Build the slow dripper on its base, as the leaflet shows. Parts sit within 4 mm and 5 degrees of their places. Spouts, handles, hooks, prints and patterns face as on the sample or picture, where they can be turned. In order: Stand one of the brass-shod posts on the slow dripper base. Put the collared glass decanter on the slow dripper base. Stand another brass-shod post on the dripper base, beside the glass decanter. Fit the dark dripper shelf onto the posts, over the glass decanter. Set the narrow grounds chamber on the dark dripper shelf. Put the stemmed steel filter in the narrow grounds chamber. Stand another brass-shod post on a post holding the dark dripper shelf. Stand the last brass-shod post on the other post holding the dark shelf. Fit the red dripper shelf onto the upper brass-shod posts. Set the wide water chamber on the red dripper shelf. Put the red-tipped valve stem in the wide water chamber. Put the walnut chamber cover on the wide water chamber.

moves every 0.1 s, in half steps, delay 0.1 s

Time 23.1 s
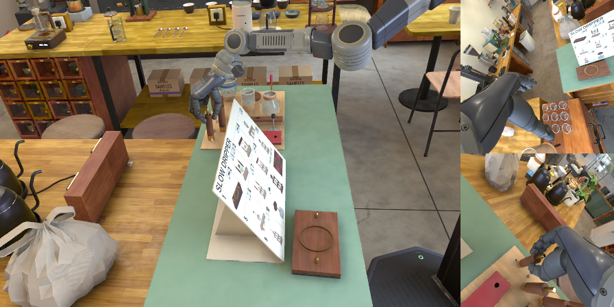C537 R471649496500600500402500480016t515529624i524559626m507562625r490541566l478539559e566594474 L595566345500600500597500523096t515512623i521394624m504394625r487393622l472396602e678563328

Rt502515496i498493498m499494498
Rr500500497l501500497
Rt501513496i498491497m500494498r500500497
Rr500500497l500500498
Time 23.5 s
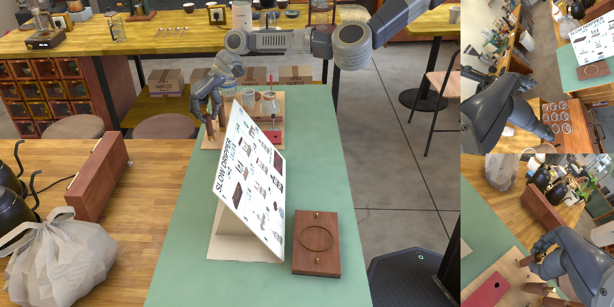C537 R471649496500600500402500480013t515531624i523559626m506560625r490540562l479539555e566594474 L595566345500600500597500523096t515512623i521394624m504394625r487393622l472396602e678563328

Ri499491497r500500497l500500498
hold
R503496503r500501497l500501498
R503484503
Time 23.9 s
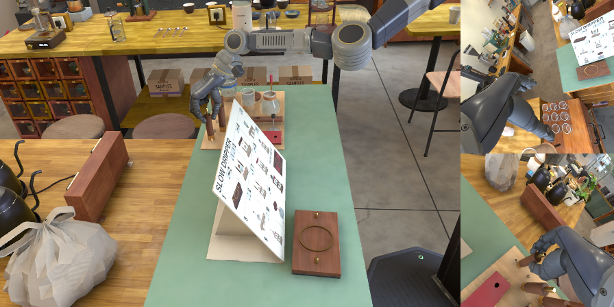C537 R471649496500600500402500480013t515531624i524559626m506560625r490541558l479540553e566594474 L595566345500600500597500523096t515512623i521394624m504394625r487393622l472396602e678563328

R501468501
R501444501r499501499l500501499
R504422502t501514496m500494497
R503404500t501516495i498490497m500493497l500501499
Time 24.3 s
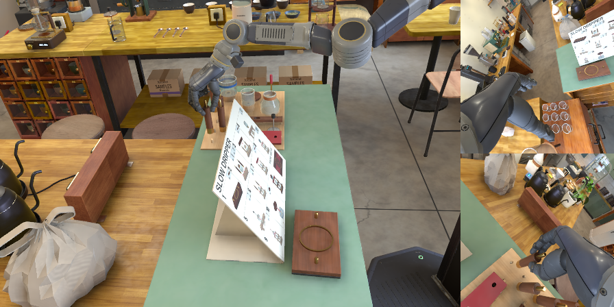C537 R470640497500600500402500480013t515531624i524559626m506560625r490542557l478541552e566592473 L595566345500600500597500523096t515512623i521394624m504394625r487393622l472396602e678563328

R503394500t502518494i498489496m500492496r500501499e488450490
R504392499t502519494e488444490
R507394490500498500500e490448490
R515400475500496500500e498454483
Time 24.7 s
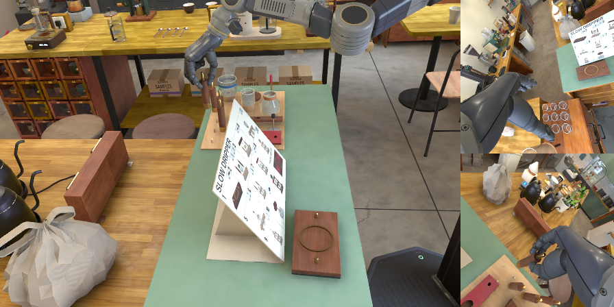C537 R471615495499600500402499479012t514531624i525558626m506560625r490543556l478542551e564579469 L595566345500600500597500523096t515512623i521394624m504394625r487393622l472396602e678563328

R522410457500494500500e505460473
R533426439500492500500e520474460
R540440423500490500500e528484451
R544456415500490500500e531486449
